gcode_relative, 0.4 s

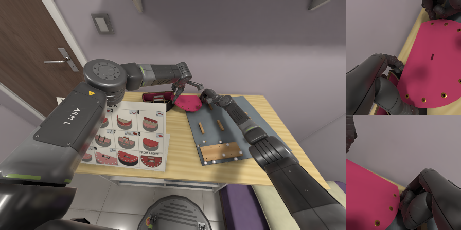R 762 -67 15, 32 48 -81, 86 21 47, 0, tips 21 44 80, 17 48 125, 6 44 75, -10 40 66, -22 39 60. L 675 89 82, -9 34 -94, -98 15 15, 82, tips 14 4 124, 24 -92 125, 7 -94 125, -10 -40 66, -22 -39 60. Base. Head 9 42. Camera 125 13 538, 66 12 -74, 16 -99 -2

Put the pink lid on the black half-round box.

T1 G91 G1 X-1.7 Y2.4 Z1.2
T2 G91 G1 X0.0 Y0.0 Z0.0 A0.0 B0.0 C0.0 S79.5
T2 M100 (index) 0.0 -1.1 -0.1
T2 M100 (middle) -0.1 5.7 0.0
